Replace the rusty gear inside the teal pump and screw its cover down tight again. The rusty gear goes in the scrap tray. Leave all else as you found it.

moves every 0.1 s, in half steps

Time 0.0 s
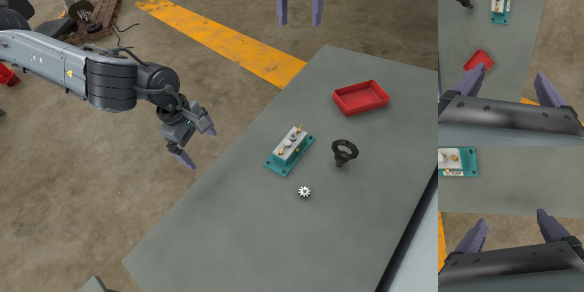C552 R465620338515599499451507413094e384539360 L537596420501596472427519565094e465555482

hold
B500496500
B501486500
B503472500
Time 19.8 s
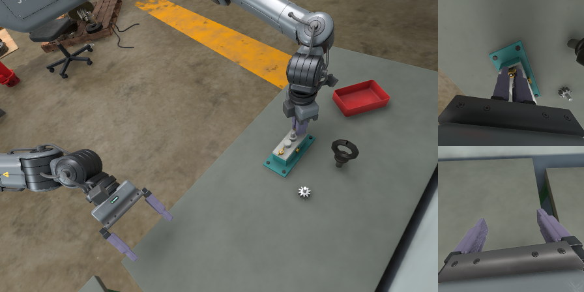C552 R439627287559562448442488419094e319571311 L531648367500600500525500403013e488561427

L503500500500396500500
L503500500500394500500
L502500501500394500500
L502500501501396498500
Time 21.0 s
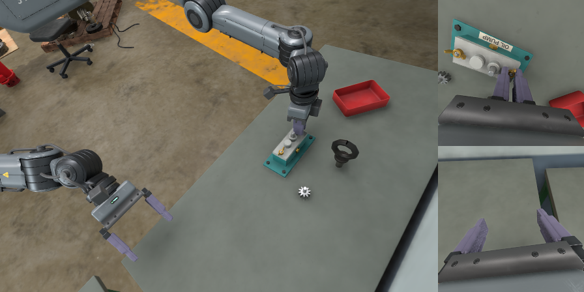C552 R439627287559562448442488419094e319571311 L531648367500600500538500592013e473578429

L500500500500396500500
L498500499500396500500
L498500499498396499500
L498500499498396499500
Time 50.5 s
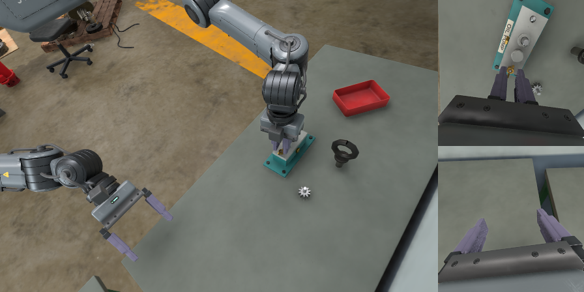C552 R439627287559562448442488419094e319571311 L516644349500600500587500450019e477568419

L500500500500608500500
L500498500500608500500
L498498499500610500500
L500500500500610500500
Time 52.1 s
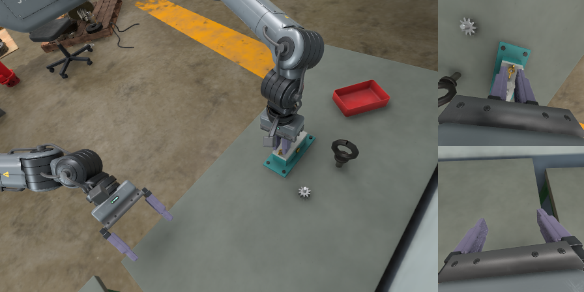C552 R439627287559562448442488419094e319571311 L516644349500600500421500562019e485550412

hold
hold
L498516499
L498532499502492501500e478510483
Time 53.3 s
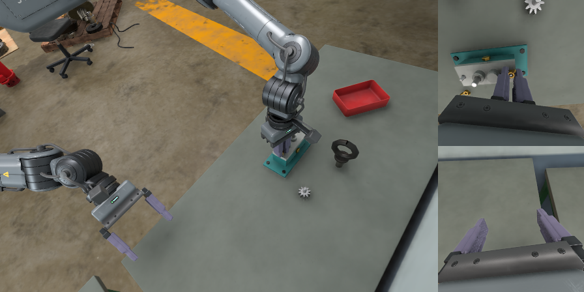C552 R439627287559562449442488419094e319571311 L515648349500600500421500439012e482555412

L501500498500394500500
L501500498500394500500e492526517
L501500498500394500500
L501500498501394498500
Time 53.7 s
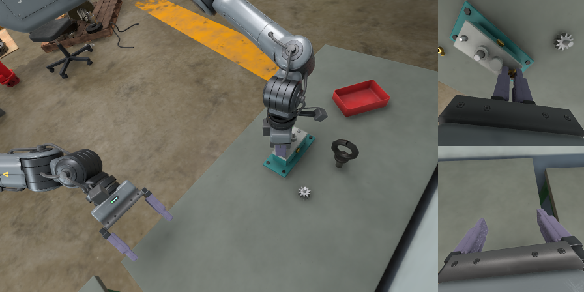C552 R439627287559562449442488419094e319571311 L515648349499600500479500402012e481560415

L501500498501394498500
L501500498498394499500
L501500498498394499500
L501500498500394500500
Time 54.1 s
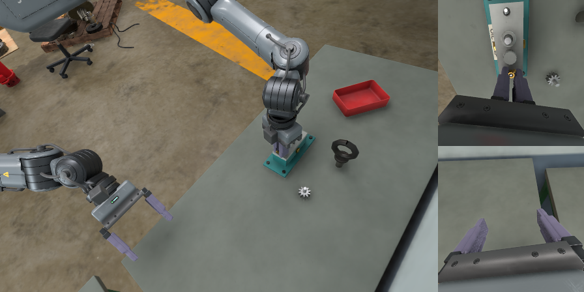C552 R439627287559562449442488419094e319571311 L515648349500600500556500417012e478566418

L501500498500396500500
L500500500500394500500
L500500500500394500500
L500500500500394500500
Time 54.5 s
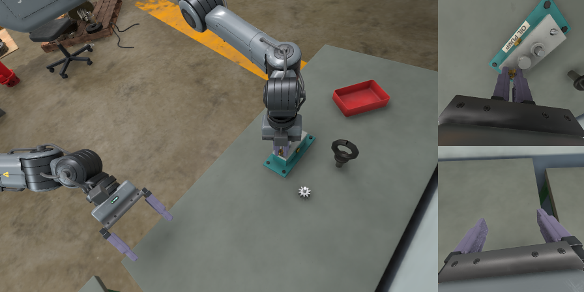C552 R439627287559562448442488419094e319571311 L516648349500600500600500493012e472572420

L500502500500394500500
L500500500501396498500
L500500500501396498500
L500500500500396500500
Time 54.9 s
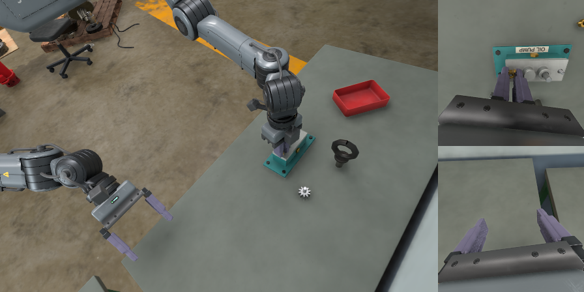C552 R439627287559562448442488419094e319571311 L516648349500600500574500567012e466577420

L500500500500396500500
L500500500501394498500
L500500500501394498500
L500500500498396499500
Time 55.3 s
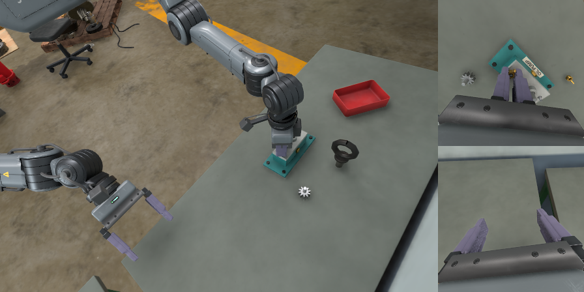C552 R439627287559562448442488419094e319571311 L515648349500600501513499599012e461579420

L501500498498396499500
L500500500501396498500
L500500500501396498500
L500500500500396500500
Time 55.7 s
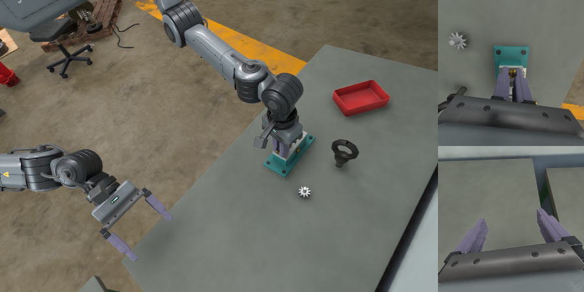C552 R439627287559562448442488419094e319571311 L516648349500600500430500572012e458579417

L500500500500394500500e494490481
L500498500500402500500
L500496500500440500500
L500494500
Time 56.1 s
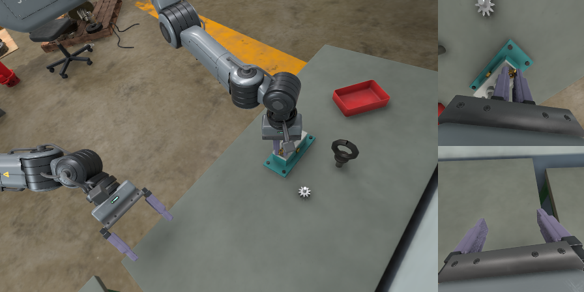C552 R439627287559562448442488419094e319571311 L515648349500600499401500516012e457577413

L501494498501498498500
hold
L500500500
hold
L500498500
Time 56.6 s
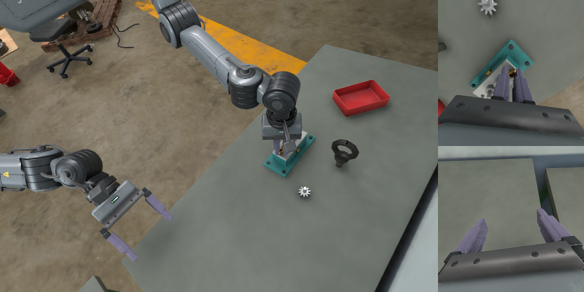C552 R439627287559562448442488419094e319571311 L515647349501600500401501512012e457577413

L500484500
L500472500500504500500
L493470502502524501500
L485474504502548501500
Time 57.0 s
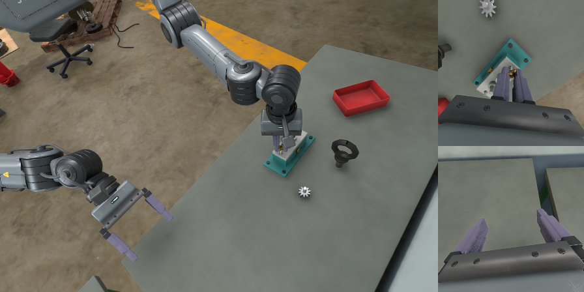C552 R439627287559562448442488419094e319571311 L515642349501600500402500520012e457578415

L475492504499576502500
L471510506499596502500
L468520506500606500500
L468520506500608500500
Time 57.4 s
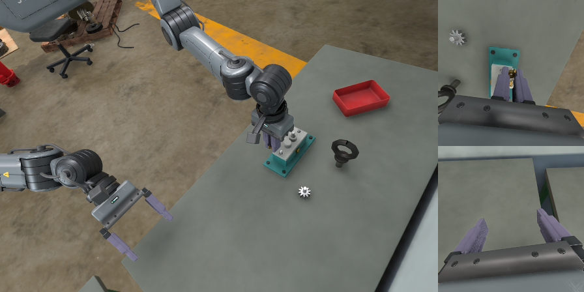C552 R439627287559562449442488419094e319571311 L509643350500600500436500577012e454584421

L468520506500608500500
L468522506502608501500
L468522506502608501500
L468522506499608502500
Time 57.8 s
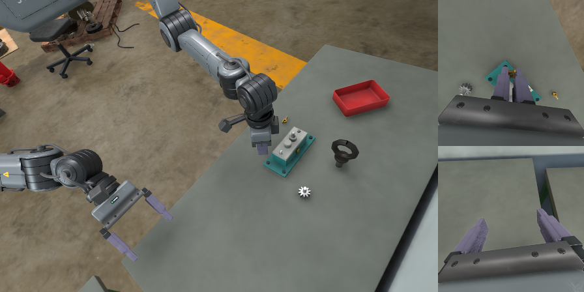C552 R439627287559562448442488419094e319571311 L502647352500600501514499599012e451587426

L468520506499608502500
L466522505500606500500
L469522504500598500500
L474526505502584501500
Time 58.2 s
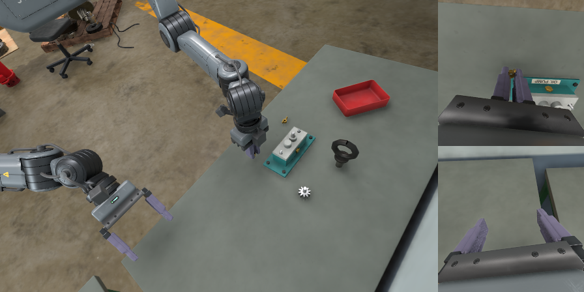C552 R439627287559562448442488419094e319571311 L495652353501600500581499559012e449589430

L485534504502554501500
L494540501499524502500e519494502
L500532500499508502500
L500522500500502500500
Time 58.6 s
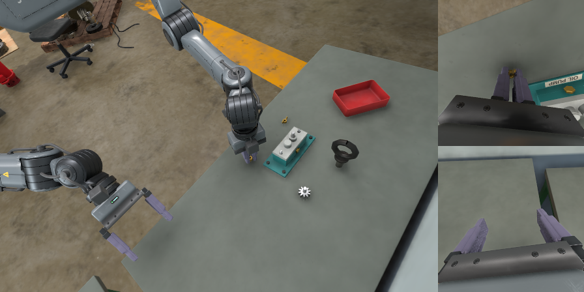C552 R439627287559562448442488419094e319571311 L493660353500600500593500536012e452588430

L500512500
L500504500500500500514
hold
hold
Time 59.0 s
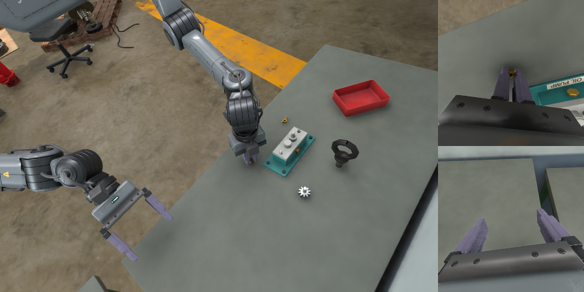C552 R439627287559562448442488419094e319571311 L493661353500600500594500535012e453588430

hold
hold
hold
hold
hold
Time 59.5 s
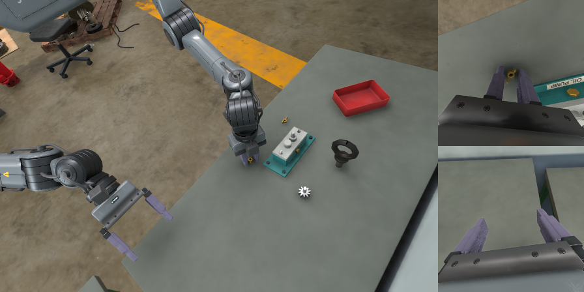C552 R439627287559562448442488419094e319571311 L493661353500600500594500535026e453588430

L500480500
L500460500500502500533
L505444504504514501500
L510440507512532504500
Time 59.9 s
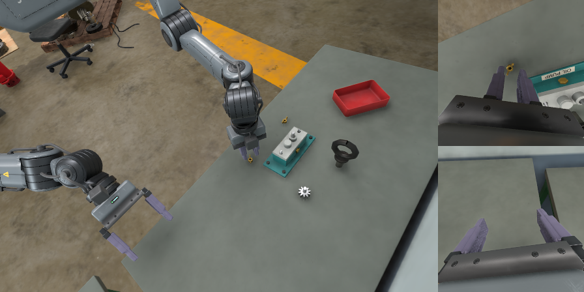C552 R439627287559562449442488419094e319571311 L493652354499600503596500528026e451589429

L523452510522558504500
L533470512532582501500
L541480516536594495500
L544484518536598489500
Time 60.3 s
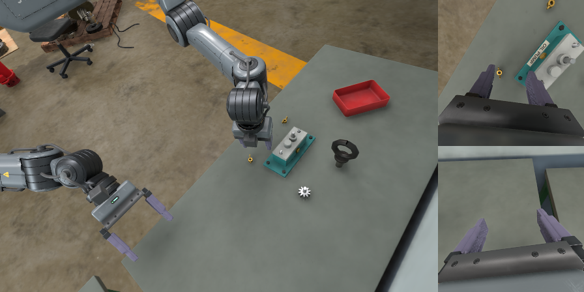C552 R439627287559562448442488419094e319571311 L501645357510597524594499466059e459581421

L545486516532598484500
L549484512530598477500
L550484507526596472500
L548484503520592470500
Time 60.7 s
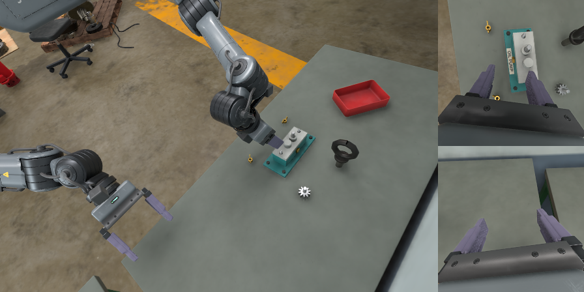C552 R439627287559562448442488419094e319571311 L511642359547585523545499411059e470576424

L543486500512584471500e577476568
L534488498506576472500e586464579
L528490496502572474500e590444577
L524490495500566477500e588424566
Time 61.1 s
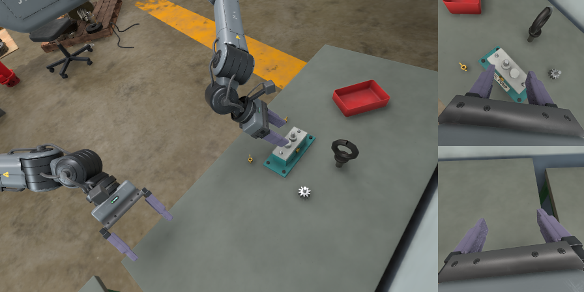C552 R439627287559562449442488419094e319571311 L518639358568574497495500400059e489568439

L521490496496560479500e577412550
L518492493494558481500e566406535
L516498495492558481500e550414523
L518502493489558484500e534434518
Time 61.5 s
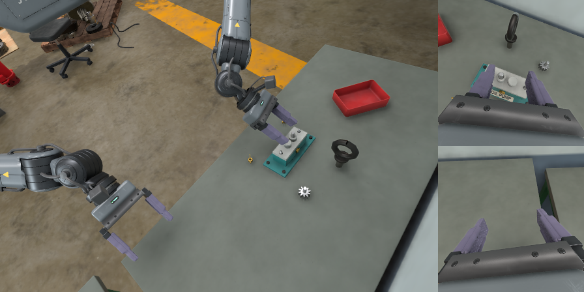C552 R439627287560562448442488419094e319571311 L523638357568561459448501415059e503549447

L515514496490546487500e514468508
L508528496493524492500
L499536494495510496500
L498536496e485532496
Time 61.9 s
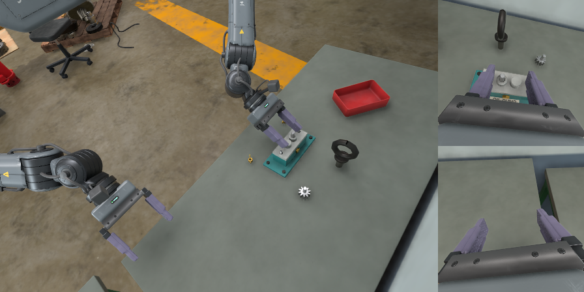C552 R439627287559562448442488419094e319571311 L525644357562555445434500425059e504547447

L500526500e488530506
hold
hold
hold
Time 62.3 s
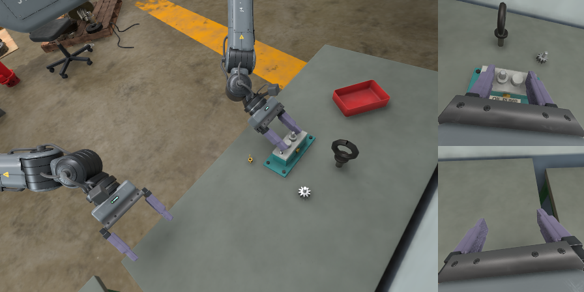C552 R439627287559562448442488419094e319571311 L525646357562555445434500425059e502550448

L500500500500500500460
L500500500500500500460
L500500500500500500460
L500500500500500500460
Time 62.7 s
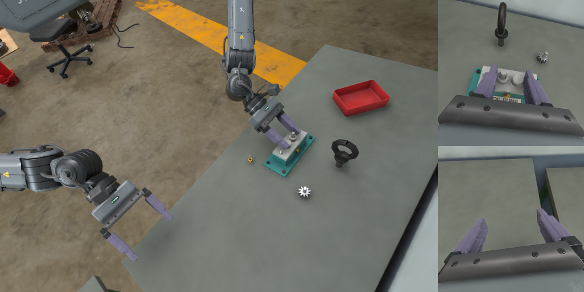C552 R439627287559562448442488419094e319571311 L525646357562555445434500425050e502550448

L500500500500500500490
L500492500500500500490
L500480500500500500490
L501468498
L501464498
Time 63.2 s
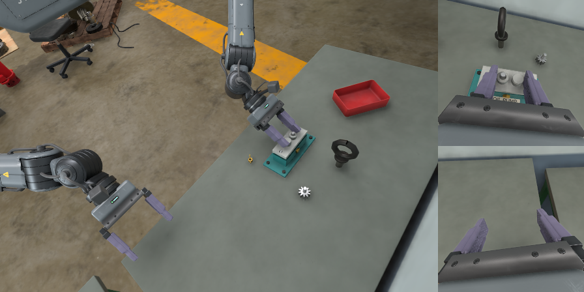C552 R439627287559562449442488419094e319571311 L525644357562556445434500425050e503548449

L501462498
L501462498
L498464503
L490468507
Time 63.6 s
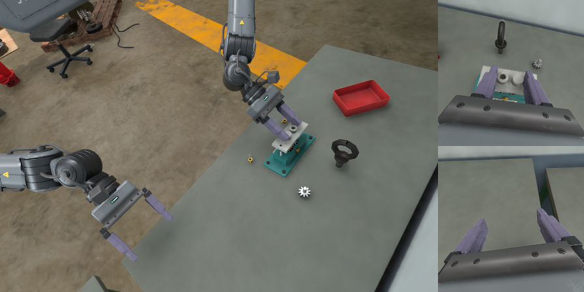C552 R439627287559562449442488419094e319571311 L524636357562556445434500425050e505544452

L473482522
L454504541
L442532551e489530514
L440552550e476560519
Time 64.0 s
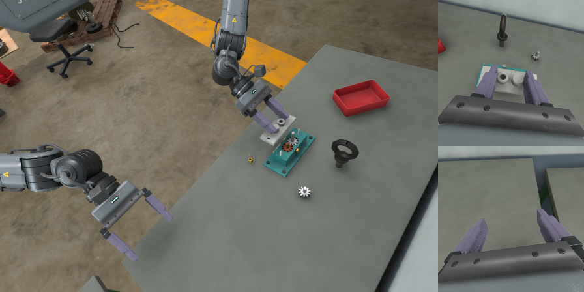C552 R439627287559562449442488419094e319571311 L515637365562556445434500425050e505545456

L452568541e467572518
L468574526e465566504
L485564514e467556500
L494542505e476538502
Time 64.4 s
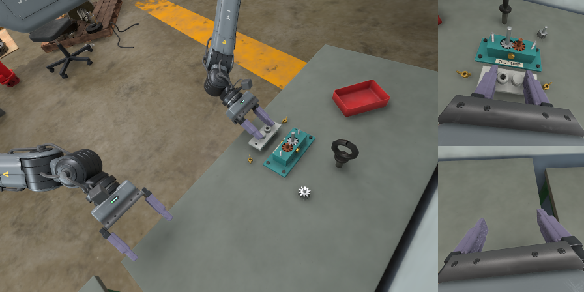C552 R438627287559562448442488419094e319571311 L507652371562555445434500425050e498560458

L499524502
L502516501
L501508498
L500502500500500500510
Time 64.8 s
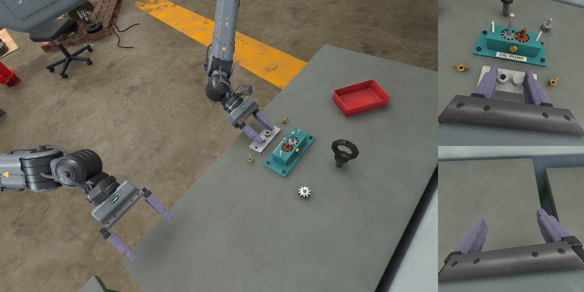C552 R439627287559562448442488419094e319571311 L507657372562555445434500425050e496563458

L500500500
hold
hold
L499502502
hold
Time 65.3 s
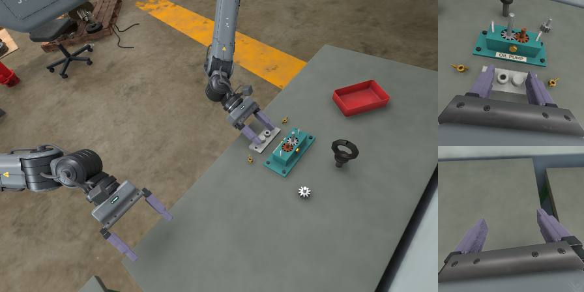C552 R439627287559562448442488419094e319571311 L507657372562555445434500425060e496563458

hold
L500498500
L500486500
L501470498
L505464496500498500500
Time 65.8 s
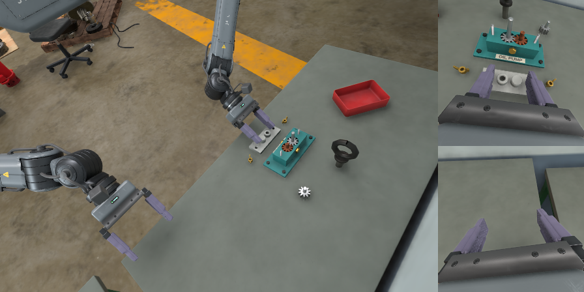C552 R439627287559562448442488419094e319571311 L507654372562556445434500425060e497561459

L508464493500498500460
L511468486500498500460
L517472480498498499460
L521476476498496499500
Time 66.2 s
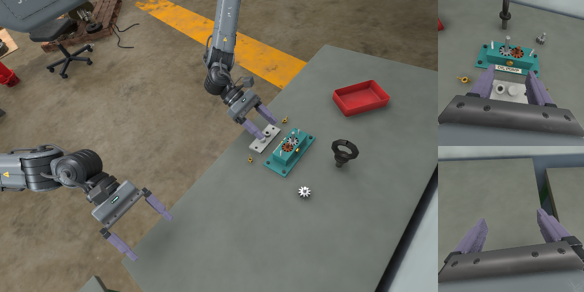C552 R439627287559562448442488419094e319571311 L510646369563555446435500424051e499558460

L521482476500496500465
L522484474498496499500
L525484474498496499500
L523484472500496500500
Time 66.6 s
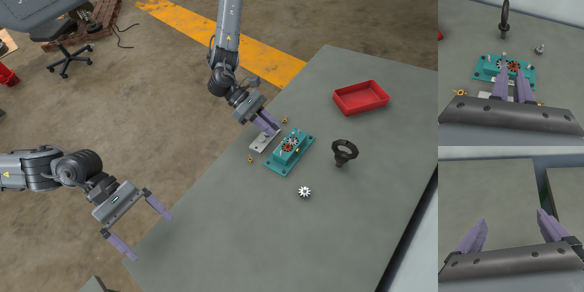C552 R439627287559562448442488419094e319571311 L514643364565554447437500422016e499557458

L523486472501496498500
L523488472498496499500
L523492472498496499500
L520506477
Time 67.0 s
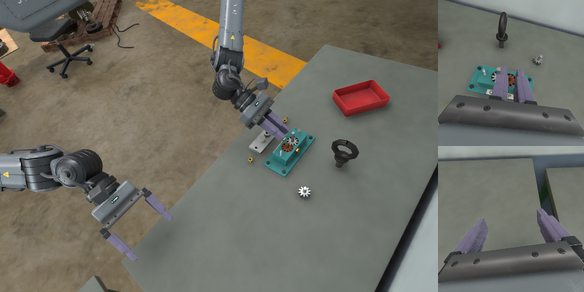C552 R439627287559562448442488419094e319571311 L520640357568553449440500420016e499558455

L513520482500498500500
L509528492
L502528497
L500526500
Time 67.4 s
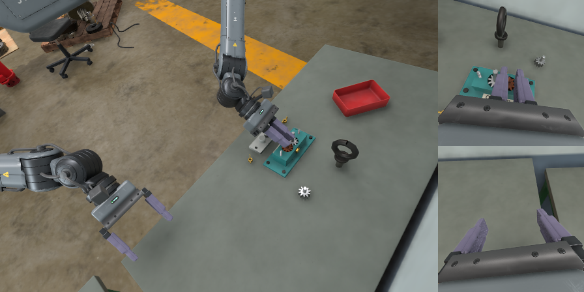C552 R439627287559562448442488419094e319571311 L522645355568553450441500419016e497561452

L499524502
L499514502
hold
hold
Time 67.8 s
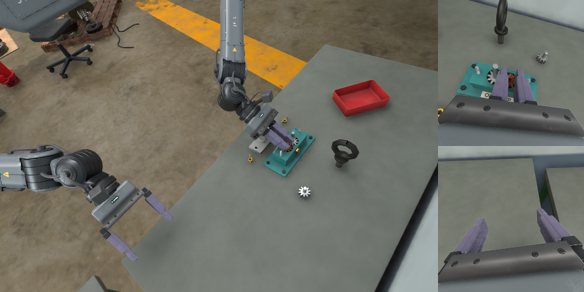C552 R439627287559562448442488419094e319571311 L522649355568553450441500419016e495563451

hold
hold
L500500500500500500484
hold
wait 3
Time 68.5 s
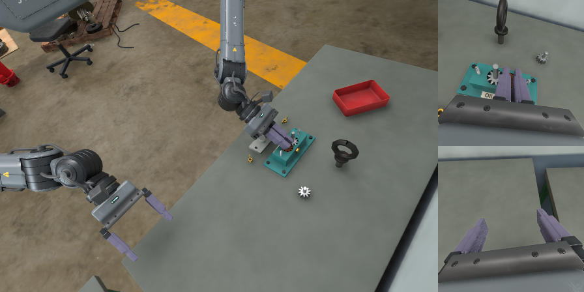C552 R439627287559562448442488419094e319571311 L522648355568553450441500419009e495563451

hold
L500494500
L500482500
L500468500
L500458500
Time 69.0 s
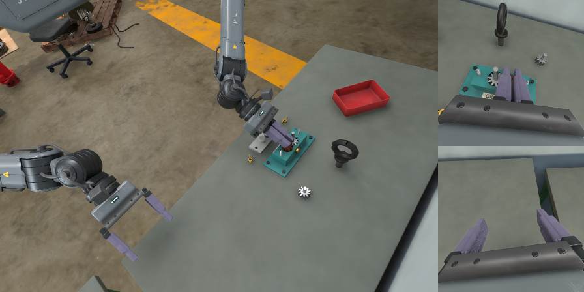C552 R439627287559562448442488419094e319571311 L522646355568554450441500419008e497561452

L504444501498498499500
L514424508498496499500
L533422522500492500500
L560436540500484500500
